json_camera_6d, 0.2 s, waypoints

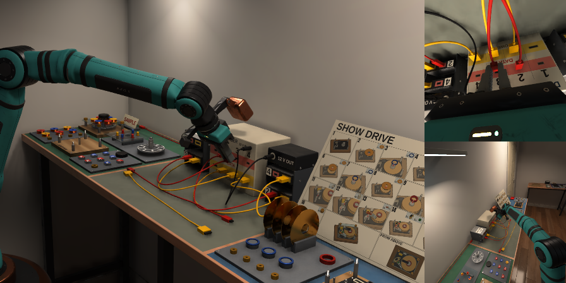R 46 45 1592, 43 71 55, -60 -23 77, 13. Camera 576, 3 -96 -27
{"arm": {"position": [0.046, 0.045, 1.592], "rotation": [-0.673, 0.665, -0.325, -0.599, -0.232, 0.766], "gripper": 0.013}}

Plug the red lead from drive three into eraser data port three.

{"arm": {"position": [0.051, 0.044, 1.595], "rotation": [-0.673, 0.664, -0.325, -0.599, -0.232, 0.766], "gripper": 0.000}}
